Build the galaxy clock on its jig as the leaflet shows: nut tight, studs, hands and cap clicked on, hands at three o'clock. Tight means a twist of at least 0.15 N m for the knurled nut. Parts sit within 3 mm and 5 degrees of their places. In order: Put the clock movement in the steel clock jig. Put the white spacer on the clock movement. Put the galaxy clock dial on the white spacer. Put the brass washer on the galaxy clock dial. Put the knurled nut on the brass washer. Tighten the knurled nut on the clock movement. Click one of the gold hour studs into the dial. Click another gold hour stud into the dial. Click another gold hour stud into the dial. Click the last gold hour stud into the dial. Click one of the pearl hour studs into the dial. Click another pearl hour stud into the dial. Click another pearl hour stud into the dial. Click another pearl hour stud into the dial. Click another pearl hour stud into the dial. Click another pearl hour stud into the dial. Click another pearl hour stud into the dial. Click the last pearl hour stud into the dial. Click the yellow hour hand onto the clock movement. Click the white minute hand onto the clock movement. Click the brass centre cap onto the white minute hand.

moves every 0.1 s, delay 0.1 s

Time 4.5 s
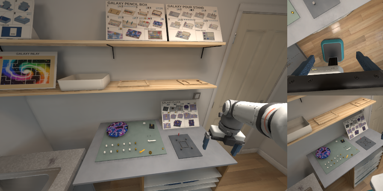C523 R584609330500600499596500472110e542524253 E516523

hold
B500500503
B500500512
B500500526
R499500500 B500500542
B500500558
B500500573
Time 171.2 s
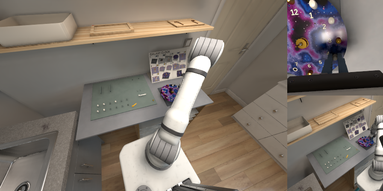C550 R582668396500600500596500528023e551544339 E479550

hold
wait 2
R500492500
R499483499
R493475499
R484473497
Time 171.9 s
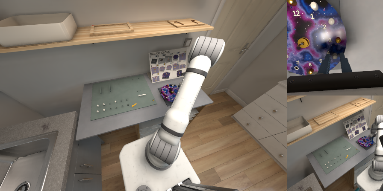C550 R582664396500600500596500528024e549540336 E479550

R468480496
R454491494
R445499494
R444500493
R444499493500500501500
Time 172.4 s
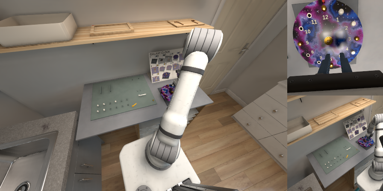C550 R562657394501600500596499528024e537533332 E479550

R444499493
R444500493
R444500493
R444500493
R444501493
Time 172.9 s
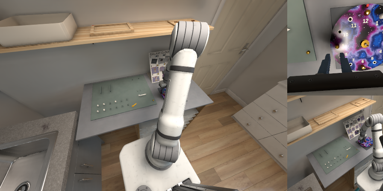C550 R534657390501600500596499528024e524529329 E479550

R443502492
R443503493
R444503493
R444504493
R444504493
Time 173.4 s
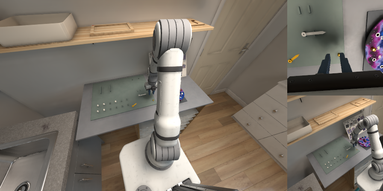C550 R505658386501600500596499528024e510528327 E479550

R444505493500500501500
R444506493
R444507493
R444507493
R444507493
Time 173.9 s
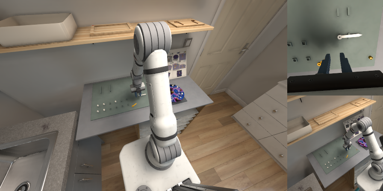C550 R477661382501600500596499528024e496531328 E479550

R445508493
R445508493
R445508493
R447507493
R453506494
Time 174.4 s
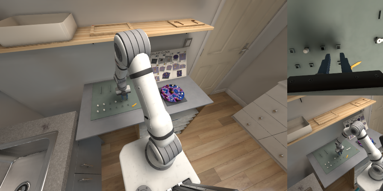C550 R449665378501600500596499528024e481537329 E479550

R461506495
R471504496
R480503497
R489501499500500501500
hold
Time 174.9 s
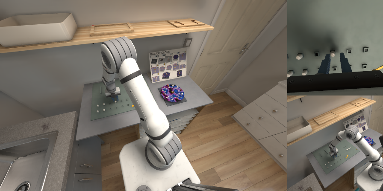C550 R432668376501600500596499528024e473541329 E479550

hold
hold
hold
R500505499
R500509499
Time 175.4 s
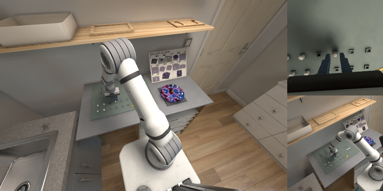C550 R432668376500600500596500528024e473541329 E479550

R500512499
R501510500
R501507500
hold
hold
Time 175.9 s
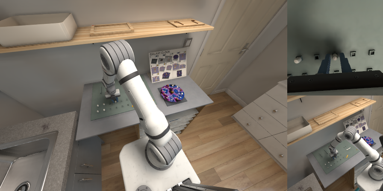C550 R432673376500600500596500528024e472543331 E479550

R500499500500500500476
hold
hold
hold
hold
hold
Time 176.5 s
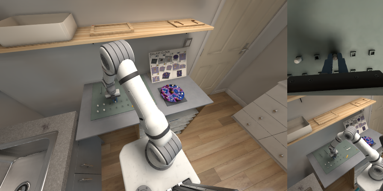C550 R432673376500600500596500528012e472543331 E479550

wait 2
R501492500
R504485500
R517483501
R531488501
R544491503
R552492503
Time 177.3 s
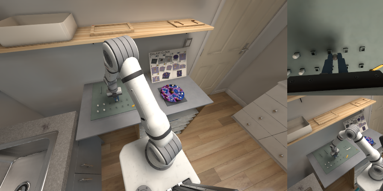C550 R443666377500600500596500528012e480537328 E479550

R556492504
R557493503
R556493504
R557493504
R557493504
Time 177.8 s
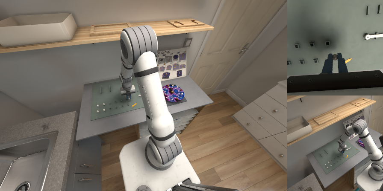C550 R472663379499600500596501528012e495530327 E479550

R557493504
R557494504
R557495504
R557496504
R557497504
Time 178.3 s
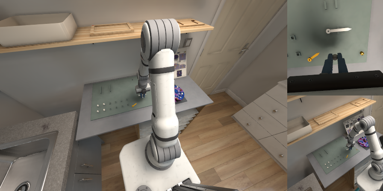C550 R498660381499600500596501528012e510527325 E479550

R558498504
R558498504
R558499504
R557500504
R557501504500500498500
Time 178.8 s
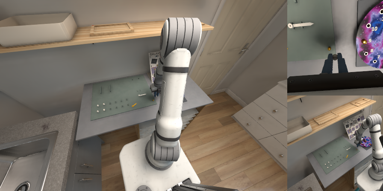C550 R527659383499600500596501528012e523527326 E479550

R558501504
R558501504
R558501505
R556502504
R554502504
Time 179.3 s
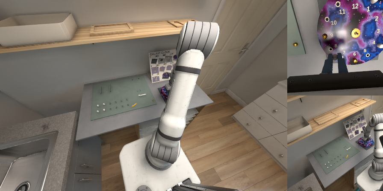C550 R558660385500600500596500528012e537531328 E479550

R548502503
R541503503
R528507502
R517510501
R507508501
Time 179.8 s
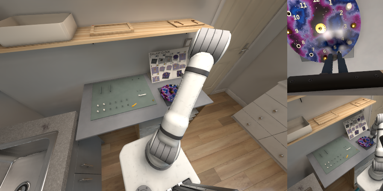C550 R576662386500600500596500528012e547535331 E479550

hold
R500500500
hold
hold
R500503500
R500506500
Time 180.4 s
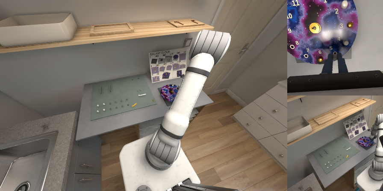C550 R577664386500600500596500528012e547536332 E479550

R500507500
R500507499
R500506499
R500506500
hold
